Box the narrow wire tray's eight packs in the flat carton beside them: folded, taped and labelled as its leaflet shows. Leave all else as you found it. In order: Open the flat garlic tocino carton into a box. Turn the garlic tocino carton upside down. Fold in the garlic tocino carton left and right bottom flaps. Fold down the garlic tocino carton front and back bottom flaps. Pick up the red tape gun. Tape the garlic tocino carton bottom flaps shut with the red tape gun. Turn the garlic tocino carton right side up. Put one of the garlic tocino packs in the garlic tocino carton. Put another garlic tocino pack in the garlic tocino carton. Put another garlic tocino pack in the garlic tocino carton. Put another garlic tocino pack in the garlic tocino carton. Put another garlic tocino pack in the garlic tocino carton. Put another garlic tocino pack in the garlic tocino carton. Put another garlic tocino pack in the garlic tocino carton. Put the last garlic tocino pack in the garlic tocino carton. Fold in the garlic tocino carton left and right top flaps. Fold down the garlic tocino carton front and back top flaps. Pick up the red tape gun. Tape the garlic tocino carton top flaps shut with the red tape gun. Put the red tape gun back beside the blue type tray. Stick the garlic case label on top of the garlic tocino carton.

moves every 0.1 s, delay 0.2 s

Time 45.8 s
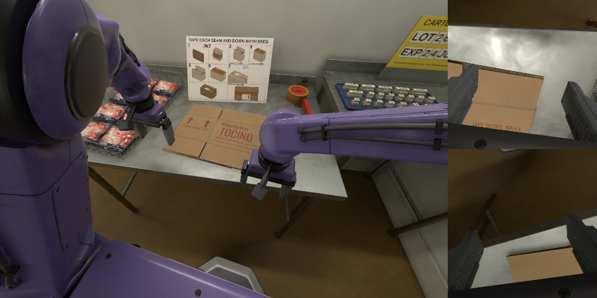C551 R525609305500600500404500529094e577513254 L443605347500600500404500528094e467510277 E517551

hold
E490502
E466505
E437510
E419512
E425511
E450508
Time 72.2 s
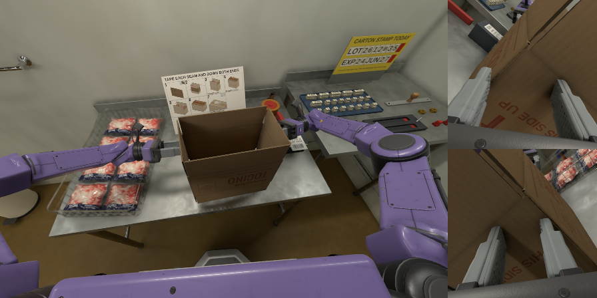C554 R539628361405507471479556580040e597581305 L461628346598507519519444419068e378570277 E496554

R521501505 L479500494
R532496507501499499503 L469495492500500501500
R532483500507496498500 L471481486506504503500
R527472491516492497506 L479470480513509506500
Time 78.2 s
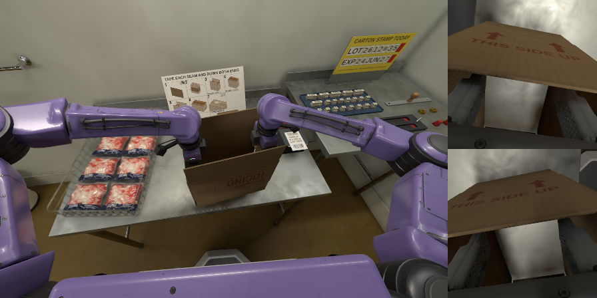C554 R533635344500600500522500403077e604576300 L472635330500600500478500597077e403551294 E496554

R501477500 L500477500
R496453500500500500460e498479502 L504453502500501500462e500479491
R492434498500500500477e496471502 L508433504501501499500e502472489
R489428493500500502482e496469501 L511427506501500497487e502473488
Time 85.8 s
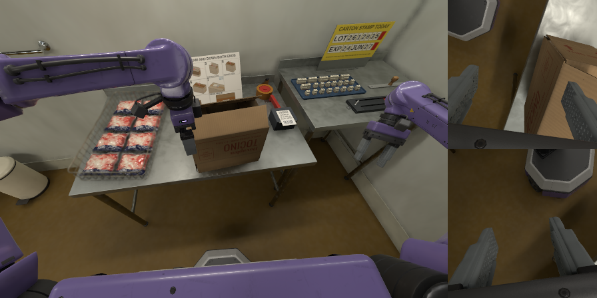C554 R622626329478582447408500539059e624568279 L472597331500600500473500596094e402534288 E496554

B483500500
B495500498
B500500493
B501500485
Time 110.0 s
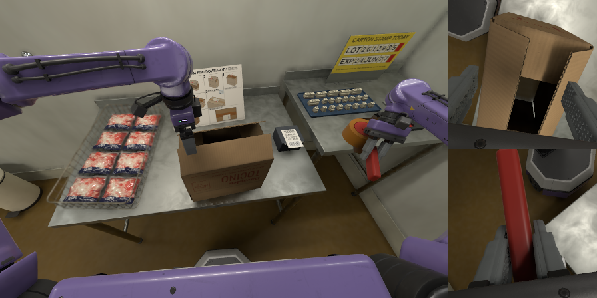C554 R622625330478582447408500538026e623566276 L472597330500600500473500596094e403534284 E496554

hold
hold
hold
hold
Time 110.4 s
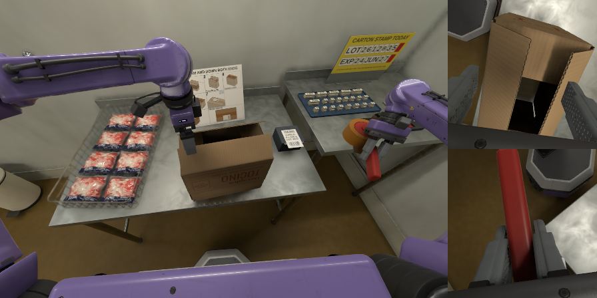C554 R622625330478582447408500538026e623566277 L472597331500600500473500596094e402534285 E496554

R487498503501508508500 L491510511501503498485 B500500500
R473498507501517517500 L483520520501506496481
R463497511500524524500 L482527521
R460495515499527527500 L488527513501503498483
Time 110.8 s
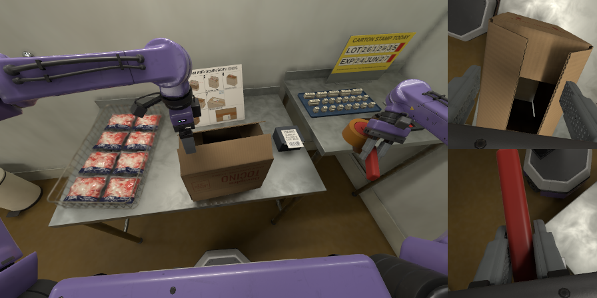C554 R622625330476582447408499539026e623566277 L472597331500600500474500597090e402534285 E496554

R461493516498527527500 L495525504
R464492516497527528500 L500524499501501500492e497512505
R467490516496526528500 L500523498e497514506
R468488518495526528500 L500525498500500500500
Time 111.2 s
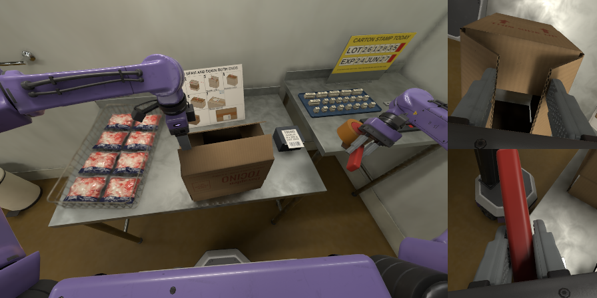C554 R608624335437566459429474566026e623568277 L468607336503600501479500598050e399540286 E496554

R470486520494525528500 L499526499
R472485521494525529500 L499527499
R475484521493524529500 L499527499499500502500
R478484522492524529500 L499526498499500503500
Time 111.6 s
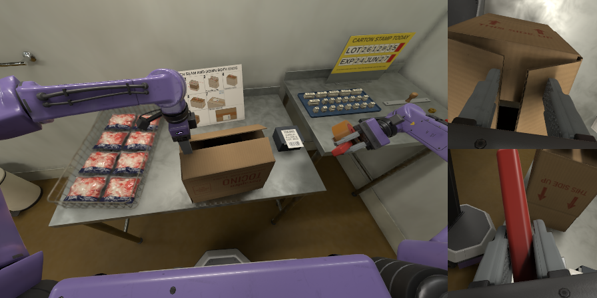C554 R598621340413543475457462582026e623572277 L468613337503600501479499598050e398544289 E496554

R481484522492524529500 L499522499499500503500
R483484523491523529500 L499518499
R486484523491523529500
R488485523490523529500
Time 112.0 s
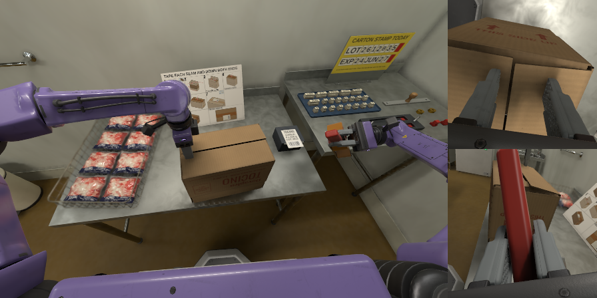C554 R590617347401510497493462592026e624575276 L467620337500600501479499598050e399546291 E496554

R491486523490523530500
R493487523490523530500
R496488522489522530500
R497490521489522529500
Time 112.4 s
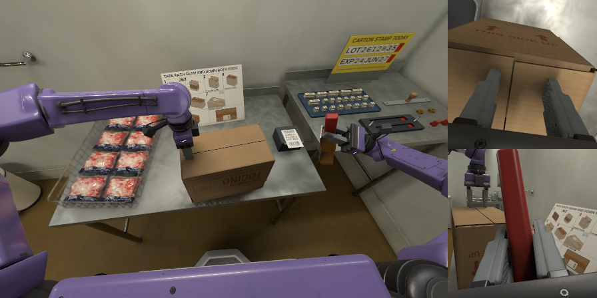C554 R586612354405478523528476593026e626578272 L468621337500600501479499598049e400546291 E496554

R500493519488522529500
R502495518488522529500
R504496517487522529500
R505498515487522529500
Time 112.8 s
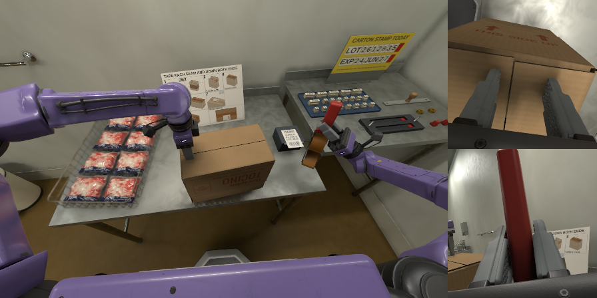C554 R585608362429451552557505582026e626580270 L467621337500600501479499598049e400546291 E496554

R506500513486522528500
R507503511486521528500
R507505509485521528500
R508508508485521528500
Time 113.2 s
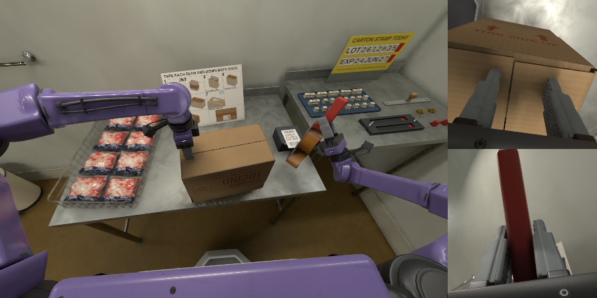C554 R587608366458443571568532566026e627581269 L468621337500600501479499598049e400546291 E496554

R508510506484522528500
R508512504484522527500
R507513501484522527500
R507513499484521525500
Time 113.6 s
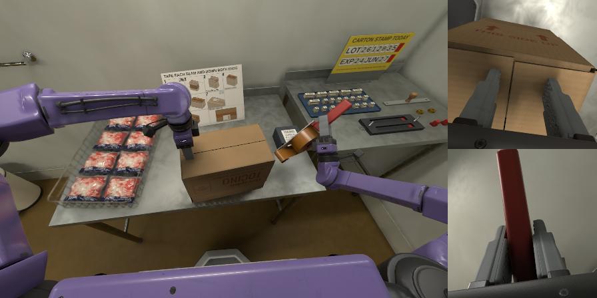C554 R590610369500451587565566538026e627582269 L468621337500600501479499598049e400546291 E496554

R504510499489515519500
hold
hold
R500500501
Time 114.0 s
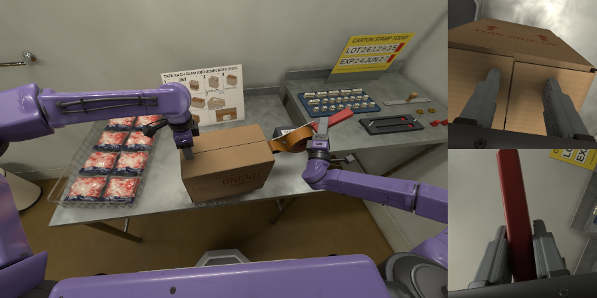C554 R593614368528468590552584514026e626583271 L468621337500600501479499598049e400546291 E496554

R500499501499500501500
hold
hold
hold
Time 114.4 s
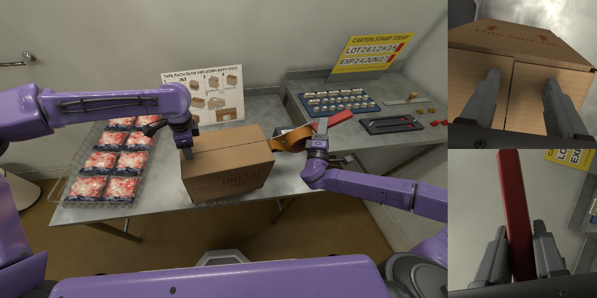C554 R593615368531470590549586512026e625584271 L468621337500600501479499598049e400546291 E496554

R491501495499499501500
R484502491
R481502490499498501500
R485499494500499501500
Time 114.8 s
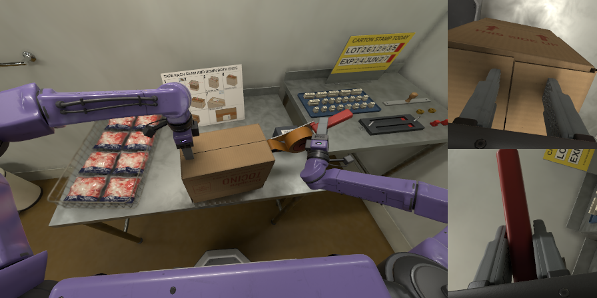C554 R592615368531471590549586511026e626583271 L468621337500600501479499598049e400546291 E496554

R491492498
R495483500
R495476500e504497490
R496471500e506496486
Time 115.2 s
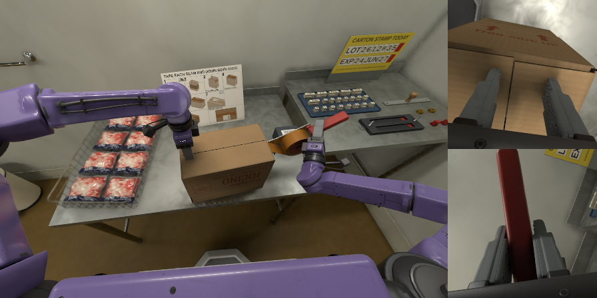C554 R588615365530471591550586511026e625584272 L467621337500600501479499598049e399546291 E496554

R495467500501499500500
R493462500501499497500
R490456499502499492500
R487452498503499488500
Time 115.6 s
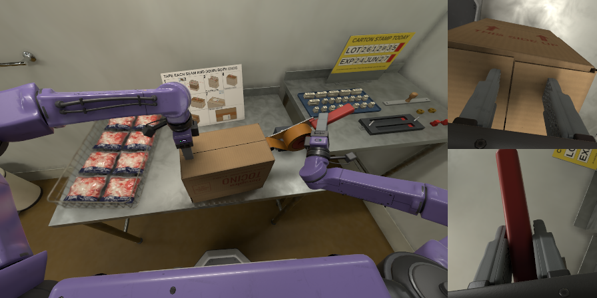C554 R587605365529470591551585511026e627582268 L467621337500600501479499598049e400546291 E496554

R479448496505499483500
R471446494506500478500
R458448492507500471500
R446451489508500466500
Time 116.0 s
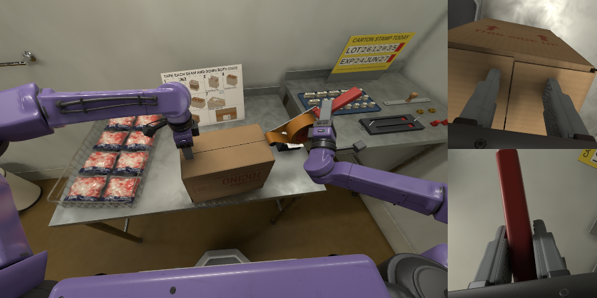C554 R583590364524463590564576514026e629579264 L468621337500600501479499598049e400546291 E496554

R432455486509499461500
R423458484510499459500
R415465482510500457500
R410473481510500456500
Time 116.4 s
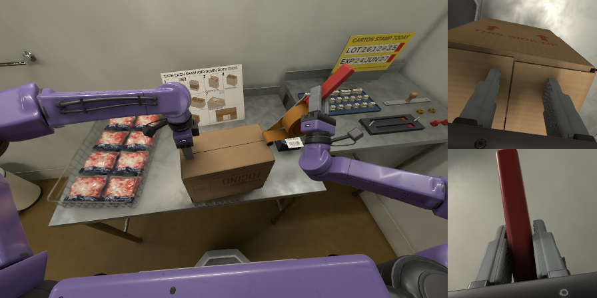C554 R565574360506449586588544520026e628578267 L468621337500600501479499598050e400546291 E496554

R408483481510500458500
R411492481509499461500e478498539
R418501482508499466500e476498539 L499506500
R425506484506499471500
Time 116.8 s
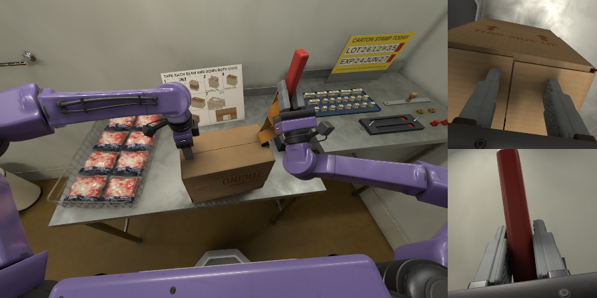C554 R536565354480443580598496521026e623576278 L468621337500600501479499598050e400546291 E496554

R434509486505499477500
R443510489503500482500 L499505500
R461508493502500489500 L499498500
L499491500
